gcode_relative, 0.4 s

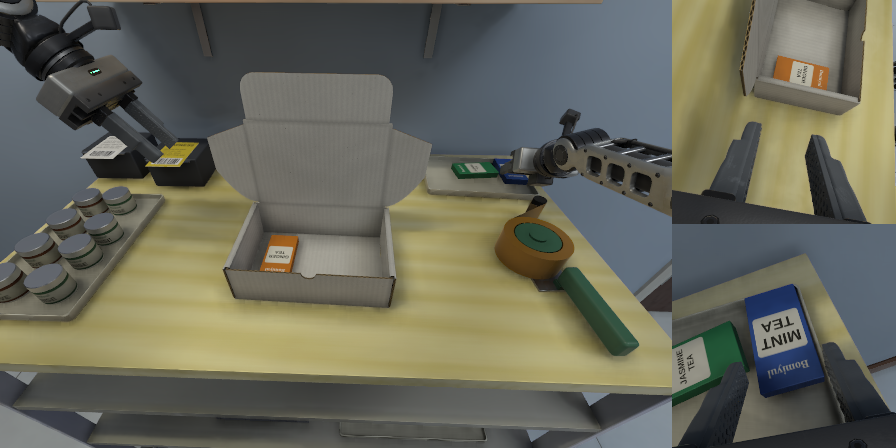R 734 -434 40, 75 -13 -64, -17 -98 -1, 58. L 532 260 206, -6 -61 -79, -100 8 1, 36. Base. Head 0 41. Camera 124 0 409, 75 0 -66, 0 -100 0

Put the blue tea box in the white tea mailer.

T1 G91 G1 X1.5 Y-0.2 Z-5.6
